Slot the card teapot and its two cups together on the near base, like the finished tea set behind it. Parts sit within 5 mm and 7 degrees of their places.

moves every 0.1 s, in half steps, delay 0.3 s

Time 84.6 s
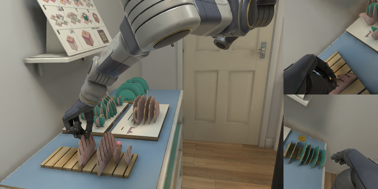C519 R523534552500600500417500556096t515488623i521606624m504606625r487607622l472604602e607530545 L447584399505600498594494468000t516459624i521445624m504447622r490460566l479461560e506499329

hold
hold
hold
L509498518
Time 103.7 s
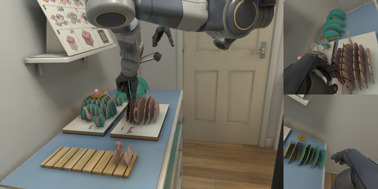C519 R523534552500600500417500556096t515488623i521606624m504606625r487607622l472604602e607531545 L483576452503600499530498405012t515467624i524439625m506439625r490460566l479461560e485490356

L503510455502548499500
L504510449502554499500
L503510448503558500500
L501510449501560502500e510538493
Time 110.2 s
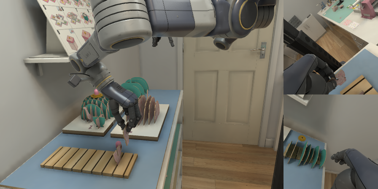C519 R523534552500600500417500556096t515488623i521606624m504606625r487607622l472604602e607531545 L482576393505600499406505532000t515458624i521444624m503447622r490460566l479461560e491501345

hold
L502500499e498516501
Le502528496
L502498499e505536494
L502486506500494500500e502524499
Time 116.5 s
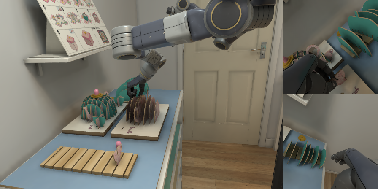C519 R524534552500600500417500556096t515488623i521606624m504606625r487607622l472604602e607530545 L485594501498600504592503460000t515458624i521444624m503447622r490460566l479461560e485518418

hold
hold
Lt498506500i499497500m500496501
Lt499505500
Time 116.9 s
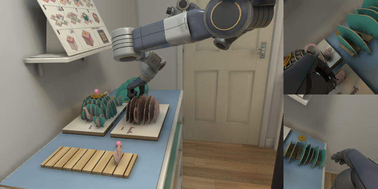C519 R524534552500600500417500556096t515488623i521606624m504606625r487607622l472604602e607530545 L485596501498600504592503460000t515458624i521444624m503447622r490460566l479461560e485519418

Lt499505500i499497500m500496501
Lt499505501i500497500m500495502
Lt499502501i501498501m500498502
Li501499501
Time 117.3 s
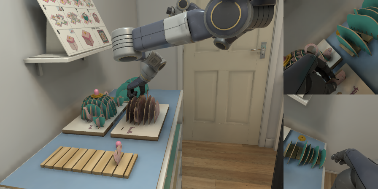C519 R524534552500600500417500556096t515488623i521606624m504606625r487607622l472604602e607530545 L485596501498600504592503460005t514462624i520442624m503444623r490460566l479461560e485519418

Lt500499500i501501501
Lm501501500
L500500497
hold
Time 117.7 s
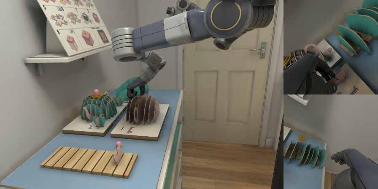C519 R524534552500600500417500556096t515488623i521606624m504606625r487607622l472604602e607530545 L485596501498600504592503460010t513465625i520439625m503441625r490460566l479461560e485519418

hold
hold
hold
hold
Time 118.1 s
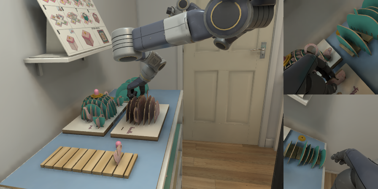C519 R524534552500600500417500556096t515488623i521606624m504606625r487607622l472604602e607530545 L485596501498600504592503460008t514465624i521441626m504442625r490460566l479461560e485519418

hold
L502476499t501502500i503499500m502498500
L502452496e492472496
L501434489500506500500t501502500e485460484
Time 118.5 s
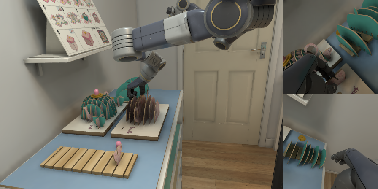C519 R524534552500600500417500556096t515488623i521606624m504606625r487607622l472604602e607530545 L485596501498600504592503460008t514465624i521441626m504442625r490460566l479461560e485519418

L501424479500516500500e479454466
L506428455500532500500e472452434
L509442433500548500500e470456402
L509462423500558500500e475460383
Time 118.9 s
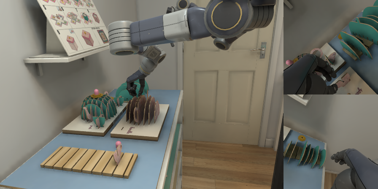C519 R524534552500600500417500556096t515488623i521606624m504606625r487607622l472604602e607530545 L485585500498600505590503457012t515467624i524440626m506440625r490460566l479461560e483514416

L506480420499560498500e485464383
L505492421499560498500e499464387
L504500424500560500500e508458395
L505506425500560500500e515444415
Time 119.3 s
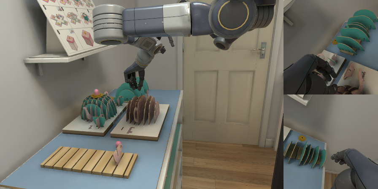C519 R524534552500600500417500556096t515488623i521606624m504606625r487607622l472604602e607530545 L487574486500600505568504427012t515467624i524440626m506440625r490460566l479461560e477504396

L504506429499558498500e520418447
L499504440500548500500e519430465
L496502452501536502500e514484459
L498504458500534500500e510542441
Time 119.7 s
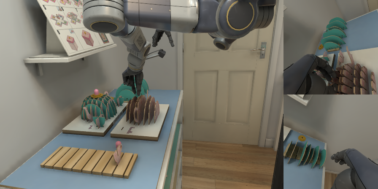C519 R523534552500600500417500556096t515488623i521606624m504606625r487607622l472604602e607531545 L488575470502600504529503404012t515467624i524440626m506440625r490460566l479461560e479494374

L500506454500538500500e515588425
L499506443500546500500e524604423
L497504434500554500500e530588434
L496504430500560500500e527568456
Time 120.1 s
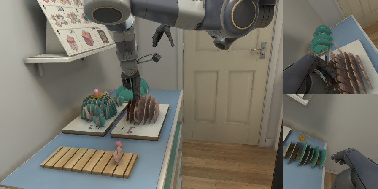C519 R524534552500600500417500556096t515488623i521606624m504606625r487607622l472604602e607530545 L487576459502600503501503400012t515467624i524440626m506440625r490460566l479461560e482490363

L495506428500562500500e519546475
L494508429500562500500e512528486
L491508429500562500500e505518496
L488508429498562501500e498508504
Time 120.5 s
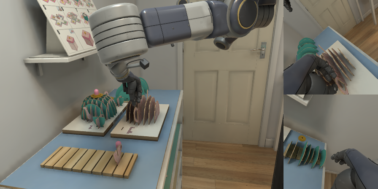C519 R523534551500600500417500556096t515488623i521606624m504606625r487607622l472604602e607530545 L486577445504600503461504408012t515467624i524440626m506440625r490460566l479461560e488508348

L487508427498562501500e493500510
L484506427498562501500e491496512
L482506428498562501500e488492517
L481508429498562501500e485480519
